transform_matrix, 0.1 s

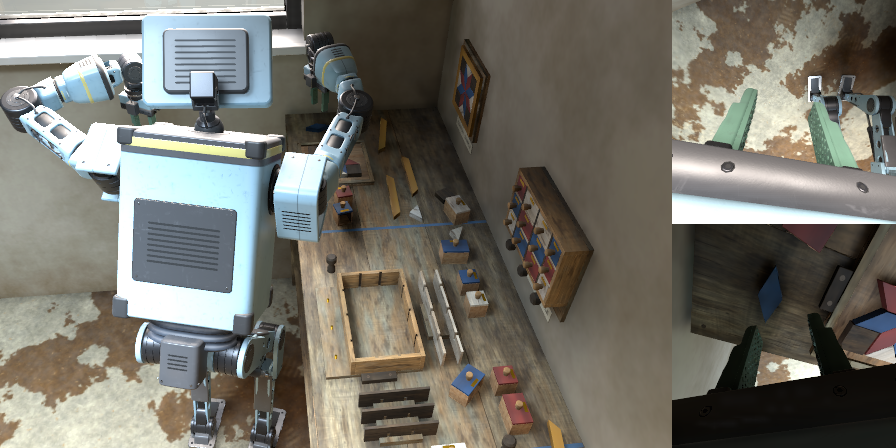R 662 -179 114, -1 0 -100, -68 -74 0, 44. L 416 319 114, -1 0 -100, -25 -97 1, 49. Base. Camera -1088 -492 1211, 73 10 -68, 16 -99 2
right matrix: 0.736 -0.676 -0.008 0.662 -0.676 -0.737 0.004 -0.179 -0.009 0.003 -1.000 0.114; gripper: 0.044
left matrix: 0.969 -0.248 -0.008 0.416 -0.248 -0.969 -0.004 0.319 -0.006 0.006 -1.000 0.114; gripper: 0.049
base: 0.000 0.000 0.000

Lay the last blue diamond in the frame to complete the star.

right matrix: 0.706 -0.709 -0.002 0.677 -0.709 -0.706 -0.006 -0.170 0.003 0.005 -1.000 0.076
left matrix: 0.969 -0.248 -0.008 0.415 -0.248 -0.969 -0.005 0.318 -0.006 0.007 -1.000 0.114
